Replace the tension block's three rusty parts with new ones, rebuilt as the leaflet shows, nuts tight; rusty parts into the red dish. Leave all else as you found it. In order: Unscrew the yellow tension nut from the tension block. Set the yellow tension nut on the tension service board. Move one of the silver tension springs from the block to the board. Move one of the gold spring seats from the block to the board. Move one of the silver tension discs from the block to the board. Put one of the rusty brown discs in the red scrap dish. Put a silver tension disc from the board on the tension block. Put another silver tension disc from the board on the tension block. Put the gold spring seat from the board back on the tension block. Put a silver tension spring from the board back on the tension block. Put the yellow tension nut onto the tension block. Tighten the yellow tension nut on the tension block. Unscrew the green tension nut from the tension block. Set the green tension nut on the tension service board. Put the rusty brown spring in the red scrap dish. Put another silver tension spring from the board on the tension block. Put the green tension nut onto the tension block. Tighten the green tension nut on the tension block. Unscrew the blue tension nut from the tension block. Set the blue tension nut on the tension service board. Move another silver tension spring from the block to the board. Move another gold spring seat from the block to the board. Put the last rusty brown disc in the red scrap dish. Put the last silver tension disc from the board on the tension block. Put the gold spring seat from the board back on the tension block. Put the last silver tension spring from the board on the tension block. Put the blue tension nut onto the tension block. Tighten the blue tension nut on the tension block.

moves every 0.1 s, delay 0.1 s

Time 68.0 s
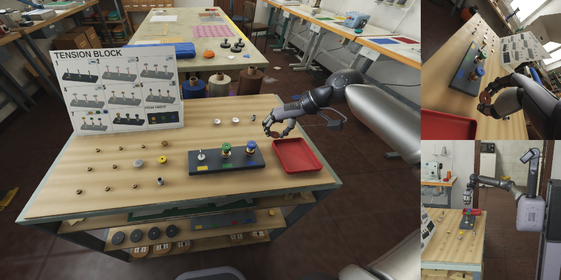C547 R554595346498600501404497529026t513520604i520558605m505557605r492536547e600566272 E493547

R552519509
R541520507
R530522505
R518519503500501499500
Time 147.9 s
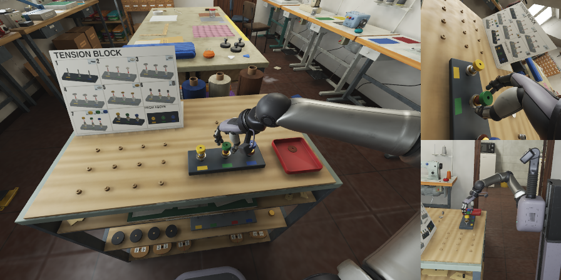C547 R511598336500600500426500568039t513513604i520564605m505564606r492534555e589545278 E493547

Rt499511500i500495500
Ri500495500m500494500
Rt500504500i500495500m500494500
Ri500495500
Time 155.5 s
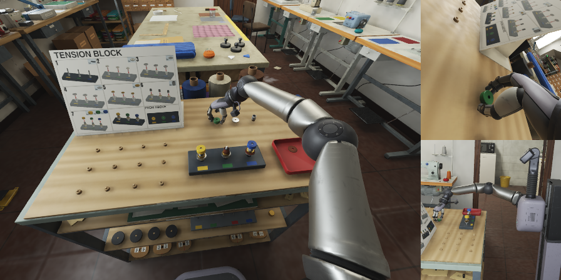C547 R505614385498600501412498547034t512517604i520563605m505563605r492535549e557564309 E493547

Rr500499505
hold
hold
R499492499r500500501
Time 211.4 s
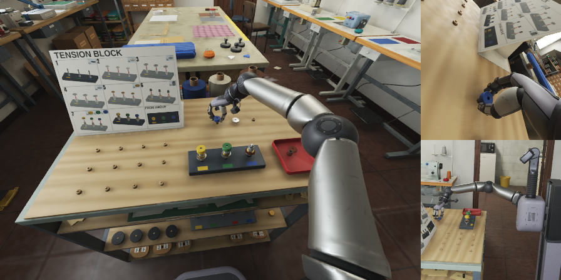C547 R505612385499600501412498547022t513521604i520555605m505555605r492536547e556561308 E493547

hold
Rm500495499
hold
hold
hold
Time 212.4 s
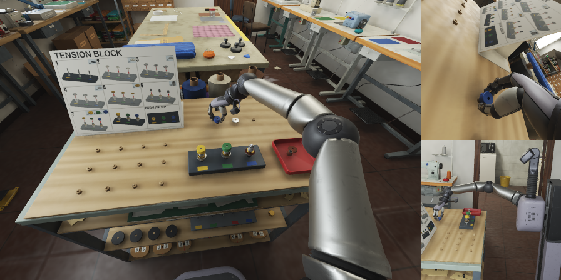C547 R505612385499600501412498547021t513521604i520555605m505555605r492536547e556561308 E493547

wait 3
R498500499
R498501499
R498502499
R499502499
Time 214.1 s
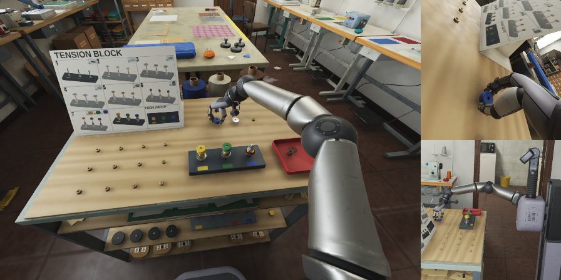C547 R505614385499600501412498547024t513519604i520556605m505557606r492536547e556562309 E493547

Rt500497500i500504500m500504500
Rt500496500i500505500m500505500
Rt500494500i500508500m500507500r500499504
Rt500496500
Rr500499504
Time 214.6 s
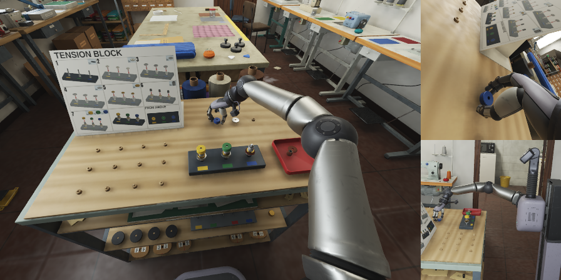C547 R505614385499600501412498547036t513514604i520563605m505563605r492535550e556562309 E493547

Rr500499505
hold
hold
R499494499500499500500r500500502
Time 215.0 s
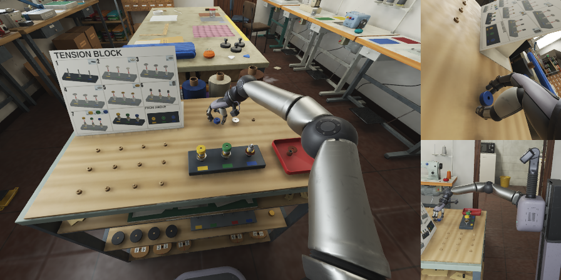C547 R505614385499600501412498547038t513514604i520565605m505564605r492534554e556562309 E493547

R499488498t500505500i500496500m500495500
R500481496500497500500i500495500
R503477491500496500500t500505500i500495500e509494495
R510474480500496500500t500504500i499498500e523487488
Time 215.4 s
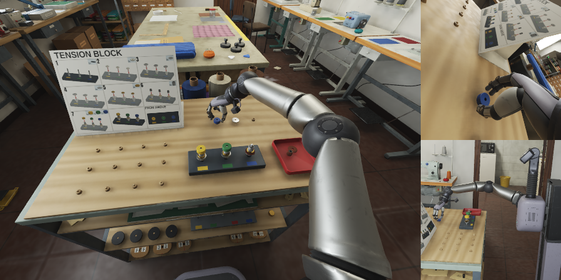C547 R505608384499600501410498544029t513518604i520560605m505560605r492534556e557560308 E493547

R517473468500496500500t500502500i500499500
R523473457500496500500t500503499i500498499m500498499
R526475450500496500500t500499500i500499500m500499500
R528477446500496500500t500499500
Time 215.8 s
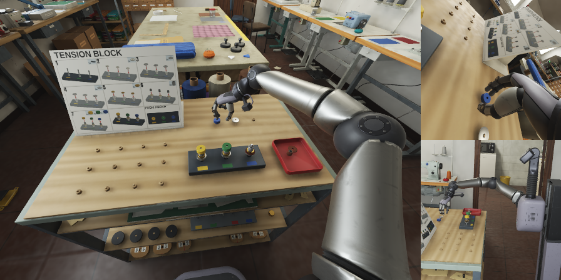C547 R512601372499600501409498540025t513521604i520558605m505559605r492534556e571553300 E493547

R529480445499495500500m500501500
R528482445499495500500
R527485447499495500500
R525489451499496500500e537511462
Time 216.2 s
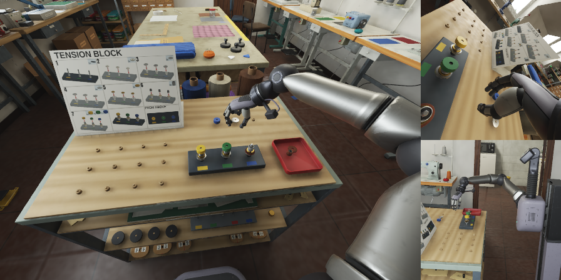C547 R522594354498600501407498536027t513519604i520559605m505559605r492534556e586551286 E493547

R522492456499496500500
R519497464499496500500
R515500472499495500500
R509503481
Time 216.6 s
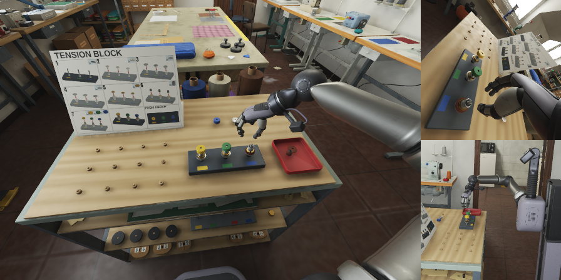C547 R529593341498600501405498531027t513519604i520559605m505559605r492534556e596556276 E493547

R505505489
hold
R500502498500499499500
hold
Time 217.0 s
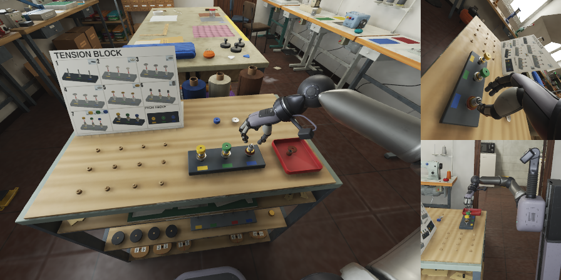C547 R531594338498600501404498529027t513519604i520559605m505559605r492534556e597558274 E493547

hold
R499499500500500500500
hold
hold
hold
R499500500
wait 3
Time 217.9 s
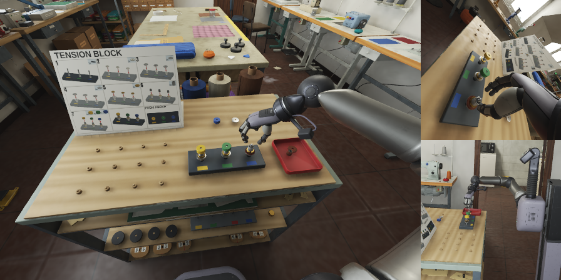C547 R531594338498600501404498529027t513519604i520559605m505559605r492534556e597558274 E493547

R499505500
R499510500
R500515499
R500517499
R499516499
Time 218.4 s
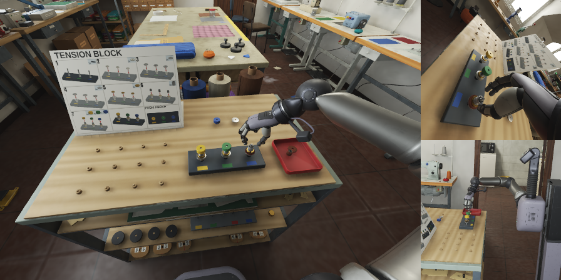C547 R531598338498600501404498529027t513519604i520559605m505559605r492534556e598559274 E493547

R499513500
R499508500
hold
hold
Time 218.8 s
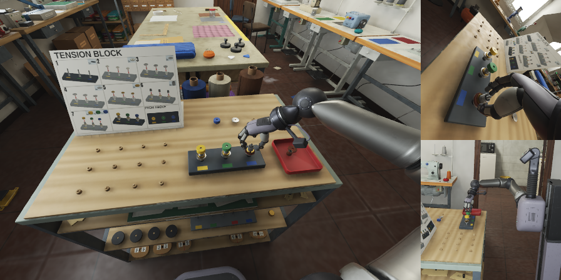C547 R531602339498600500404498529027t513519604i520559605m505559605r492534556e598560274 E493547

hold
Rt500505500i500495500m500492500
Rm500490500
Ri500495500m500495500
Rt500504500i500495500m500496500
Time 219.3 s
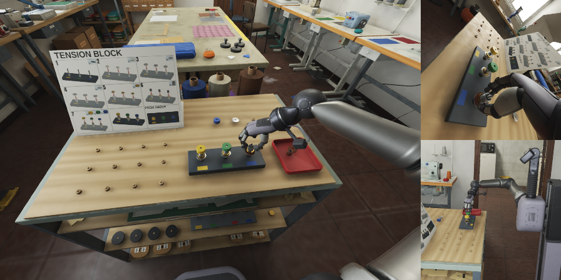C547 R531602339498600501404498529018t513523604i520555605m505552605r492534556e598560274 E493547

Rt500503500i500495500
Rt500503500
Rt500501500i500499500
Rt500504499i500497499m500498499r500500499
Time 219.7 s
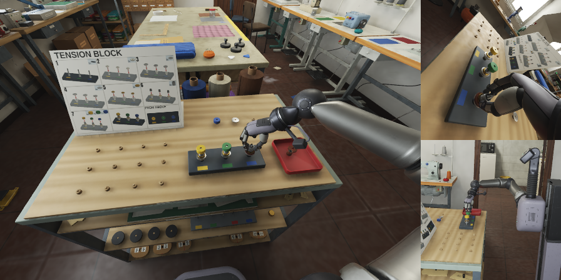C547 R531602339498600501404498529013t513525605i520551606m505551605r492534556e598560274 E493547

Rt501508497i499496498m500496498r500500497
Rt501511497i499494498m500495498
hold
R499498499i499494498m500495498r500500498
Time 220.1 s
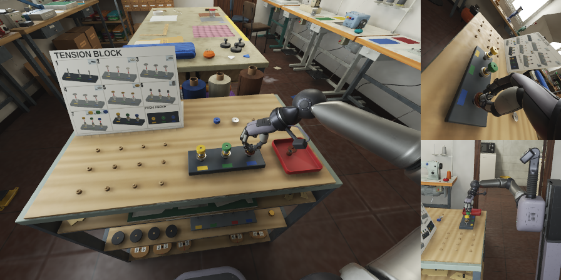C547 R531602339498600501404498529010t513527604i520550605m505550605r492534553e598560274 E493547

R499496499t500506499i499496499m500497499r500500498
R499494500r500500498
R499492500t500506498r500500498
R499490500r500500498
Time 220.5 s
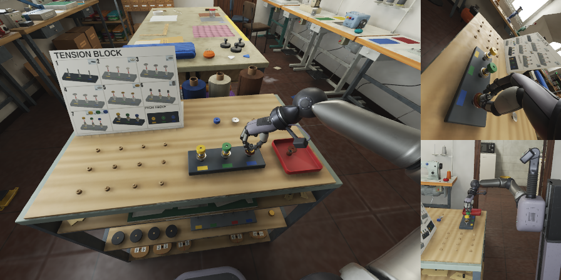C547 R531600339498600501404498529011t513527604i520550605m505550605r492534550e598559274 E493547

R499488499
R499487499r500501498
R499486499
R499486500
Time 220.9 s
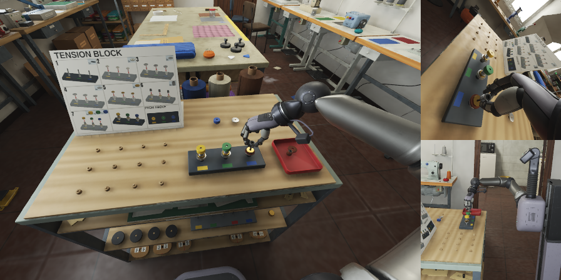C547 R531597338498600501404498529011t513527604i520550605m505550605r492535548e598558274 E493547

R501487504500501500500
R503489513500503500500r499501499
R506493525500506500500
R509498538500509500500
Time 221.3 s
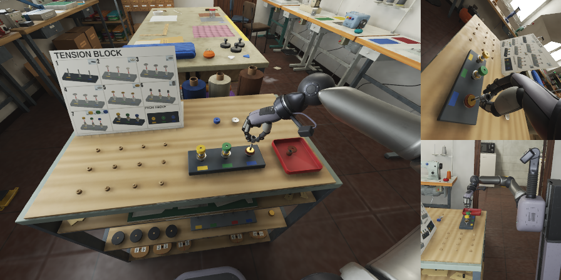C547 R532593342498600501405498532011t513527604i520550605m505550605r491536547e596556276 E493547

R512502548500511500500
R514506555500512500500t501508498i499495499e480496527
R514508557500513500500t501509497i499495498m500496498e477499530
R515510558501513499500t501510497i499494498m500495498e474502532
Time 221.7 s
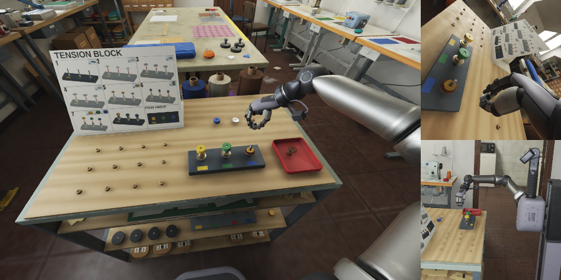C547 R537595360498600500410498544011t513527604i520550606m505550605r491536547e589554284 E493547

R514512557501513499500
R514513555501513499500
R512514550501513500500
R511514544501513500500
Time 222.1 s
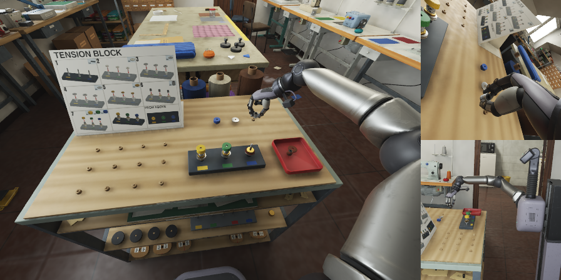C547 R541599379498600500418498557010t513527604i520550605m505549605r491536547e579556295 E493547

R509515535501513500500
R507515527501513499500
R504513517501511499500
R502511509501508499500t501508498i499495499m500496499
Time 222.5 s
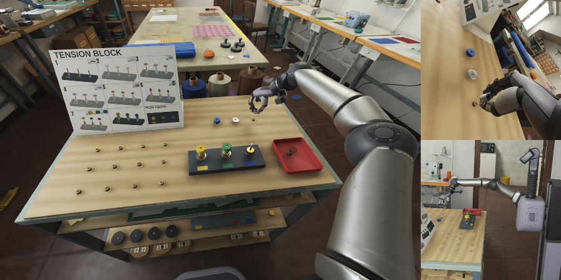C547 R544605390499600501428498570010t513527604i520550605m505549605r491536547e572559301 E493547

R501507503501505500500t501506499i499496499m500497499
hold
hold
Rt500507498
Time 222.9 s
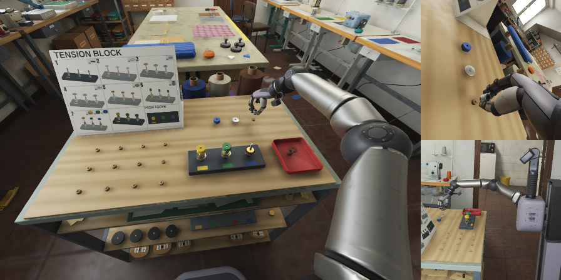C547 R544606390498600502430498572011t513526604i520550606m505549605r491536547e572560301 E493547

R499499499
hold
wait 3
R500499498
hold
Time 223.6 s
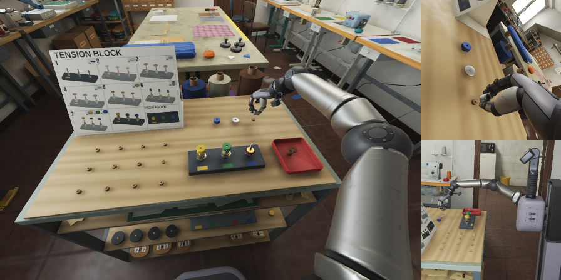C547 R545606390498600502430498572011t513526604i520550606m505549605r491536547e572559301 E493547

hold
hold
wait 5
R498504499
R498508499
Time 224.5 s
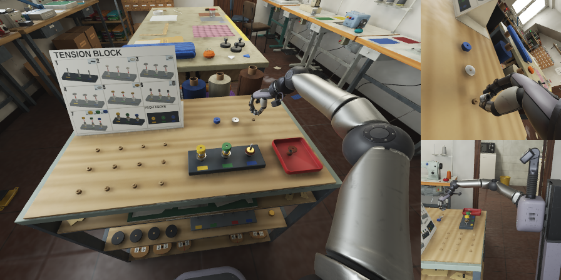C547 R544607390498600502430498572011t513526604i520550606m505549605r491536547e572560301 E493547

R498511498
R499510499
R499507499
R500504499
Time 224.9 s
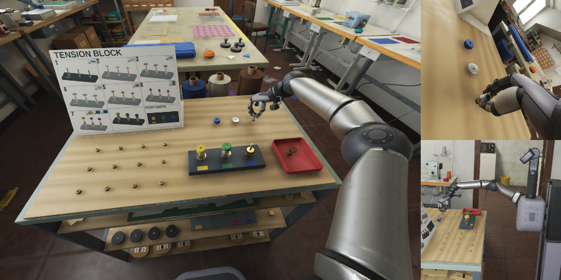C547 R544610390498600502430498572011t513526604i520550606m505549605r491536547e573561301 E493547

R499503499
R499503499
R499502499
hold
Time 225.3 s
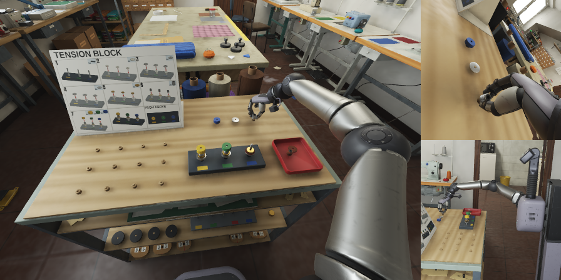C547 R544612390498600502430498572011t513526604i520550606m505549605r491536547e573561301 E493547

hold
R500500499
R500501499t500505499i500497499m500498499
Rt500502500i500499500m500499500
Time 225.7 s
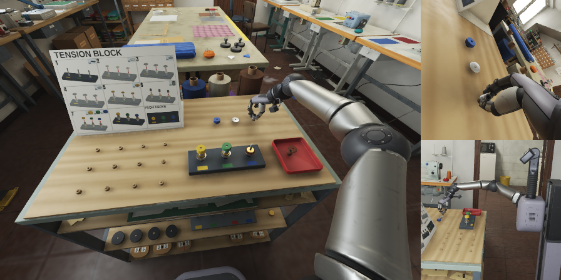C547 R544612390498600502430498572011t513526604i520550606m505549605r491536547e573561301 E493547

R499501499t500499500i500501500m500501500
Rt500498500i500502500m500502500
Rt500497500i500504500m500504500
Rt500496500i500505500m500505500
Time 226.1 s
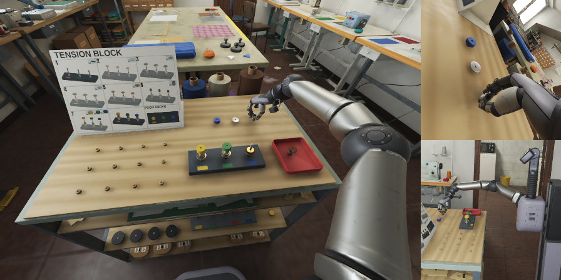C547 R544612390498600502430498572015t513524605i520552606m505551605r491536547e573561301 E493547

Rt500494500i500508500m500508500r500499504
Rt500497500i500506500
Rt500498500i500503500r500499504
Rr501499504
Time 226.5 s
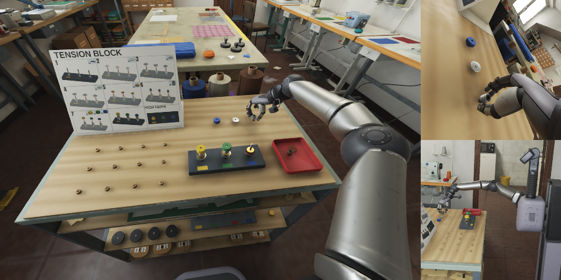C547 R544612390498600502430498572027t513520605i520559606m505559605r491535551e573561301 E493547

R499498499t500497500i500502500m500503500r501499504
R499493499t500495500i500505500m500505500
R499486499r500500502
R499479499
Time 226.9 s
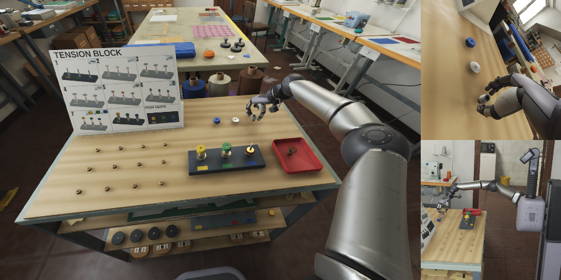C547 R544610390498600502430498572036t512515605i520563606m505563605r492534555e573561301 E493547

R499476499
R499478499
R499483499
hold
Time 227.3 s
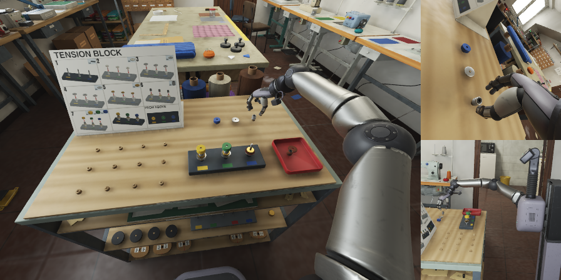C547 R544604390498600502430498572037t512515605i520564606m505564605r492534555e572558301 E493547

R500495499
hold
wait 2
Rt500499500i499501500
Rt500494501i498508501m499493497
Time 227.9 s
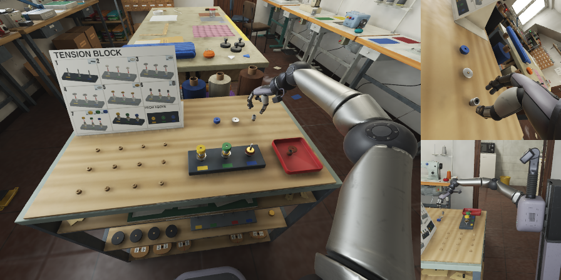C547 R544603390498600502430498572037t512515605i520564606m505564605r492534555e572558301 E493547

Rt500485501i496516501m499479483
Rt500479499i495521498m500473466
Rt501480498i495517497m500482466
Ri496510497m501493475
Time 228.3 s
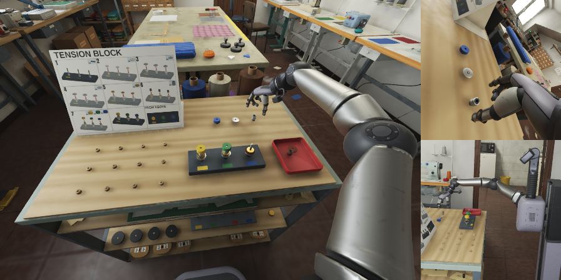C547 R544603390498600502430498572057t513493604i514587605m505537571r492534555e572558301 E493547

Rt500494499
Rm500499495
Rm500499497
R498497497499499500500
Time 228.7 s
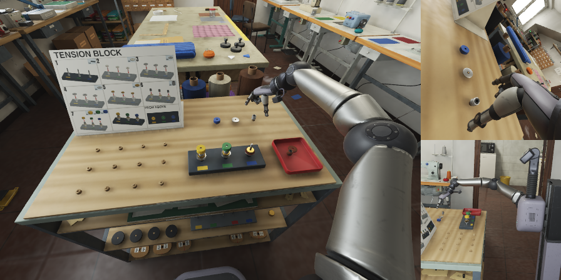C547 R544603390498600502430498572061t513490603i513589604m505537563r492534555e572558301 E493547

R497494494499497500500
R495491485499494500500t500507501i500490499
R492489473499491501500t500511498i500483491
R489488460498489501500t500514492i500484488e527492478
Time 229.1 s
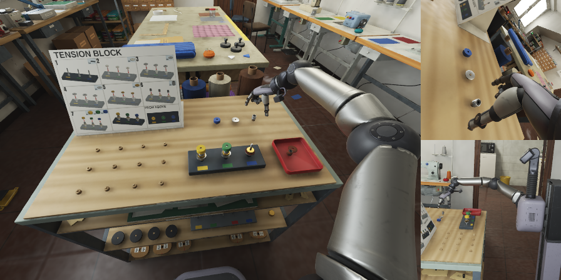C547 R543601386498600500426498568049t513496604i513578603m505536562r492534555e574556298 E493547

R486488450497488501500t500513488i500489489
R484489444497488501500t500511488i501490494
R483490440497487501500t501511493i501491498
R483492439497487501500t501510497i501496500
